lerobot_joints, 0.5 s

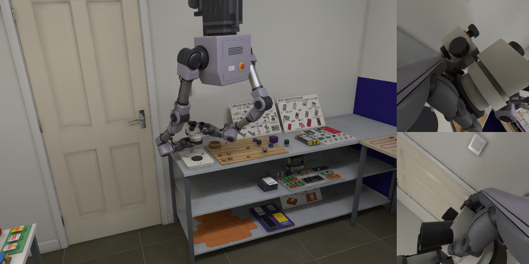R joints -35 -3 87 143 -56 -67, 245 -21 1018, 41 91 11, 89 -42 19, 73, tips 16 4 124, 25 94 125, 5 90 125, -12 43 56, -28 41 51. L joints 14 -1 37 84 -97 -39, 264 12 928, -73 -68 1, -68 73 -1, 96, tips 15 12 123, 26 -105 124, 5 -106 125, -16 -107 122, -39 -101 104. Torso joints 762. Base. Camera -1098 1268 1639, 68 -65 -33, -70 -71 -5
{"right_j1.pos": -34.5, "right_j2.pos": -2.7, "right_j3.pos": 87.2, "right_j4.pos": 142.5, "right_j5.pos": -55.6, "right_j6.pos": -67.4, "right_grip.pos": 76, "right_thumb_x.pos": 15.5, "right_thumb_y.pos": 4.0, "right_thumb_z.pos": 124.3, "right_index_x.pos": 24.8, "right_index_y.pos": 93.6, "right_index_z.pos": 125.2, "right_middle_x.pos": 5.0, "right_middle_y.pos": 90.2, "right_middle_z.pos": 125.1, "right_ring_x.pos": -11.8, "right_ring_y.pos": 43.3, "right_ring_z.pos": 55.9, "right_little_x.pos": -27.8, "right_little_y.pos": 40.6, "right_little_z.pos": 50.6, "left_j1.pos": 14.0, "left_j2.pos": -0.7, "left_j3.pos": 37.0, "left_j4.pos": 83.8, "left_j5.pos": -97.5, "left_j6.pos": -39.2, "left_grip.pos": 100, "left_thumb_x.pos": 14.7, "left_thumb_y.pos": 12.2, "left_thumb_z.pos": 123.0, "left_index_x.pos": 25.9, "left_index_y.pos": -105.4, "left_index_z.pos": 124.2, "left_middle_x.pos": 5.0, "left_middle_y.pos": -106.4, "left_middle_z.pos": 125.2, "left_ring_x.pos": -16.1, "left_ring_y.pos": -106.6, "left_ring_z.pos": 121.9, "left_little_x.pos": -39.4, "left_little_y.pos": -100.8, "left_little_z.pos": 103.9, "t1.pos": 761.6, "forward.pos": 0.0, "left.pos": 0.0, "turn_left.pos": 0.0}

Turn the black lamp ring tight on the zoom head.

{"right_j1.pos": -34.4, "right_j2.pos": -2.7, "right_j3.pos": 87.0, "right_j4.pos": 142.6, "right_j5.pos": -55.8, "right_j6.pos": -67.5, "right_grip.pos": 60, "right_thumb_x.pos": 18.3, "right_thumb_y.pos": 51.1, "right_thumb_z.pos": 114.0, "right_index_x.pos": 22.8, "right_index_y.pos": 68.0, "right_index_z.pos": 124.3, "right_middle_x.pos": 5.0, "right_middle_y.pos": 67.4, "right_middle_z.pos": 121.1, "right_ring_x.pos": -11.7, "right_ring_y.pos": 43.4, "right_ring_z.pos": 55.9, "right_little_x.pos": -27.7, "right_little_y.pos": 40.7, "right_little_z.pos": 50.6, "left_j1.pos": 14.4, "left_j2.pos": -1.0, "left_j3.pos": 36.7, "left_j4.pos": 82.9, "left_j5.pos": -97.8, "left_j6.pos": -39.5, "left_grip.pos": 98, "left_thumb_x.pos": 14.7, "left_thumb_y.pos": 7.2, "left_thumb_z.pos": 124.0, "left_index_x.pos": 24.9, "left_index_y.pos": -96.5, "left_index_z.pos": 125.1, "left_middle_x.pos": 5.0, "left_middle_y.pos": -101.4, "left_middle_z.pos": 125.2, "left_ring_x.pos": -16.1, "left_ring_y.pos": -101.6, "left_ring_z.pos": 121.9, "left_little_x.pos": -38.4, "left_little_y.pos": -96.8, "left_little_z.pos": 105.9, "t1.pos": 761.6, "forward.pos": 0.0, "left.pos": -0.1, "turn_left.pos": 0.0}
